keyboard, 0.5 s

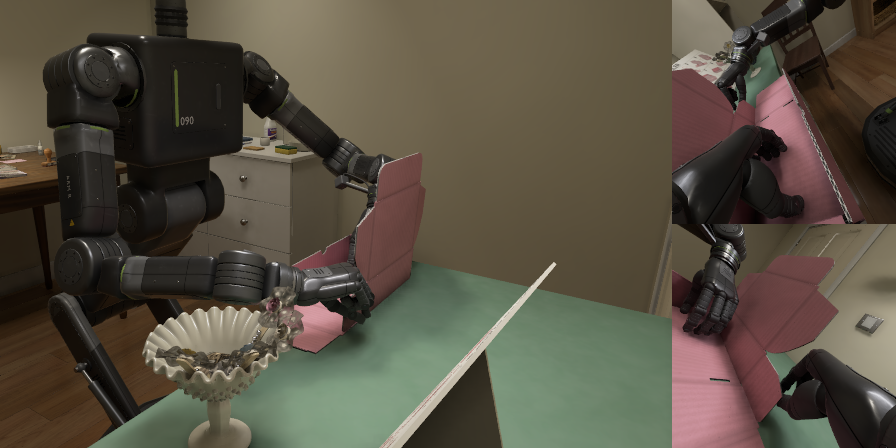R 54 389 776, 56 80 20, 75 -60 28, 0, tips 15 43 124, 17 54 126, 7 44 68, -10 41 61, -22 40 55. L 69 412 1015, 0 100 -1, 37 0 93, 66, tips 15 -7 125, 21 -87 125, 4 -87 125, -12 -88 121, -28 -89 109. Base. Camera 1209, 1 29 96, 100 -3 0

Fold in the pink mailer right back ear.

R> a44 r5 w39 k3 q7 j6 L> thumb 0 1 -1
